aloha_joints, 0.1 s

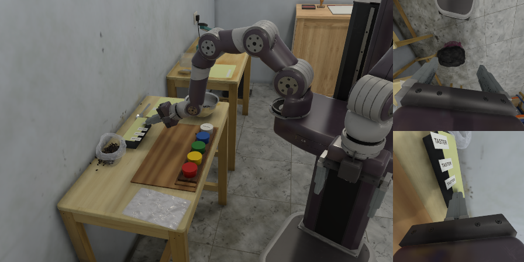R joints 81 46 45 77 -18 -53 94, 201 -733 61, 38 -82 -42, 18 -39 91, 0. L joints -16 5 20 99 0 56 16, 404 90 280, 0 0 -100, 0 100 0, 94. Torso joints 616. Base. Camera 934 162 755, -63 -55 -55, -63 77 -4
[-0.277, 0.089, 0.352, 1.723, 0.000, 0.979, 0.277, 1.00, 1.414, 0.797, 0.781, 1.350, -0.310, -0.930, 1.642, 0.00, 0.616, 0.000, 0.000, 0.000]

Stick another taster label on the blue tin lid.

[-0.276, 0.088, 0.352, 1.723, 0.001, 0.979, 0.275, 1.00, 1.417, 0.694, 0.809, 1.445, -0.300, -0.934, 1.634, 0.00, 0.616, 0.000, 0.000, 0.000]
